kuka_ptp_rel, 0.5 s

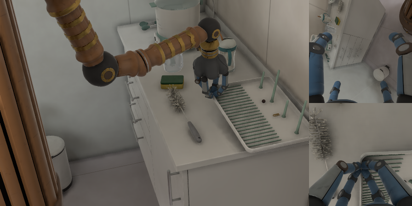R joints 68 12 3 85 5 -90 61, 302 -776 947, 12 -7 -99, -66 -75 -3, 3, tips 0 -9 178, 13 2 177, 2 13 177, -10 0 178. L joints 11 7 -8 98 51 -102 -13, 587 62 1092, 1 -74 -67, -92 26 -29, 195, tips 0 110 179, 110 0 179, 0 -110 179, -110 0 179. Torso joints 676. Camera -1103 -291 1878, 82 -15 -54, -23 -97 -7

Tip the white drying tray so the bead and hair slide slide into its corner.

R: PTP_REL {A1 0.42, A2 0.58, A3 0.60, A4 0.88, A5 1.22, A6 -2.20, A7 -0.72}
R: GRIP(0.0)
R: SET_thumb({thumb_x 1.0, thumb_y 1.0, thumb_z -0.8})
R: SET_index({index_x -0.1, index_y -1.1, index_z 0.0})
R: SET_middle({middle_x -1.2, middle_y -0.1, middle_z -1.0})
